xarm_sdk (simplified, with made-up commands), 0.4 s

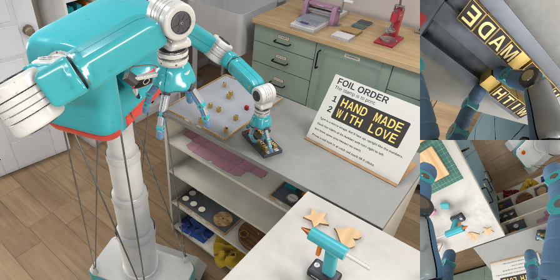R 381 -300 524, 0 0 -100, 0 100 0, 126, tips 0 -73 123, 72 0 123, 0 72 123, -72 0 123. L 431 324 33, 0 0 -100, 68 73 0, 17, tips 0 14 124, 89 0 114, 0 -16 123, -89 0 115. Base. Camera 699 -923 990, -29 74 -61, 93 36 1
right.set_servo_cartesian([380.5, -299.8, 523.6, 179.9, -0.1, 179.8])
right.set_gripper_position(850)
right.move_thumb(0.0, -72.6, 123.2)
right.move_index(72.4, 0.0, 123.3)
right.move_middle(0.0, 72.4, 123.3)
right.move_ring(-72.4, 0.0, 123.3)
left.set_servo_cartesian([430.9, 323.8, 32.8, -179.8, 0.2, 137.3])
left.set_gripper_position(113)
left.move_thumb(0.0, 14.4, 123.9)
left.move_index(89.5, 0.0, 114.1)
left.move_middle(0.0, -15.7, 123.3)
left.move_ring(-89.2, 0.0, 114.5)
base.move(0.0, 0.0, 0.0)

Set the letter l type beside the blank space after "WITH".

right.move_ring(-72.3, 0.0, 123.3)
left.set_servo_cartesian([431.0, 323.9, 32.8, -179.8, 0.2, 137.3])
left.set_gripper_position(147)
left.move_thumb(0.0, 17.0, 122.7)
left.move_index(94.2, 0.0, 110.4)
left.move_middle(0.0, -18.3, 123.1)
left.move_ring(-91.8, 0.0, 112.2)
base.move(0.0, 0.1, 0.0)
